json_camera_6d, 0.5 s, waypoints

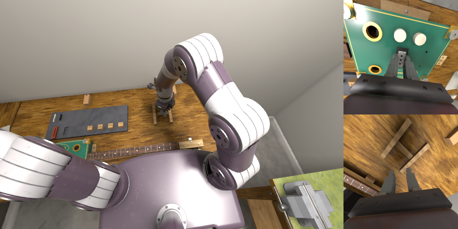R -31 -20 781, 0 48 88, 49 -77 42, 31. L -532 212 697, -11 43 90, -99 8 -15, 19. Base. Camera 786, 0 -48 -88
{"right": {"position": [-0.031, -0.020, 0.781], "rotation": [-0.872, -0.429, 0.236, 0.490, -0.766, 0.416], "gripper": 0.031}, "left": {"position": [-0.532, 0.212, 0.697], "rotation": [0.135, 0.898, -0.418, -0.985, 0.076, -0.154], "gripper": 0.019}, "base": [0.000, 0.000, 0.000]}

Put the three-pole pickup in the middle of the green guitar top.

{"right": {"position": [-0.030, -0.020, 0.781], "rotation": [-0.872, -0.429, 0.236, 0.490, -0.766, 0.416], "gripper": 0.031}, "left": {"position": [-0.531, 0.214, 0.699], "rotation": [0.136, 0.884, -0.447, -0.990, 0.100, -0.102], "gripper": 0.000}, "base": [0.000, 0.000, 0.000]}
